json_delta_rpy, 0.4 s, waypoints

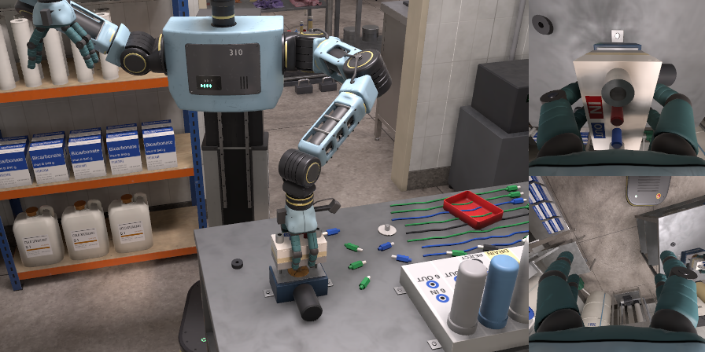R 363 -330 490, 0 0 -100, 0 100 0, 112, tips 19 -66 131, 19 66 131, -19 66 131, -19 -66 131. L 558 196 102, 0 0 -100, 97 25 0, 53, tips 18 34 131, 19 -34 131, -19 -34 131, -19 35 131. Base. Camera 1599 171 908, -86 -4 -50, -3 100 -2

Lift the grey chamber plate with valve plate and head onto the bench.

{"right": {"position": {"x": -0.3, "y": -0.2, "z": -0.1}, "rotation": {"roll": 0.0, "pitch": -0.1, "yaw": 0.0}, "ring": {"ring_x": 0.0, "ring_y": 0.1, "ring_z": 0.0}}, "left": {"position": {"x": 0.1, "y": 0.2, "z": 71.5}, "rotation": {"roll": 0.0, "pitch": 0.1, "yaw": 0.0}, "grip": 0.34, "thumb": {"thumb_x": 0.0, "thumb_y": -11.9, "thumb_z": -1.6}, "index": {"index_x": 0.0, "index_y": 18.5, "index_z": -3.6}, "middle": {"middle_x": 0.0, "middle_y": 18.6, "middle_z": -3.7}, "ring": {"ring_x": 0.0, "ring_y": -18.7, "ring_z": -3.7}}}
